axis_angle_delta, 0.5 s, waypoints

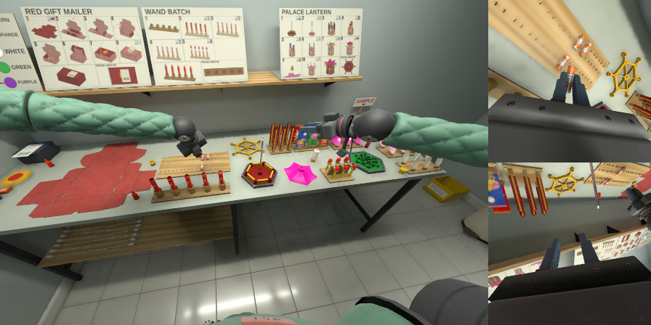R 650 -330 302, 78 46 -42, -51 86 0, 36. L 771 112 131, 44 -5 -90, 46 -85 27, 12. Base. Camera 144 -16 614, 74 -11 -67, -15 -99 0

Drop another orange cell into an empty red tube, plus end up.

right position: -0.1 -0.1 0.0
left position: -6.5 5.7 2.5; rotation: -0.52 0.09 0.85 64.1; gripper: 0.0
base: 0.0 0.0 0.0
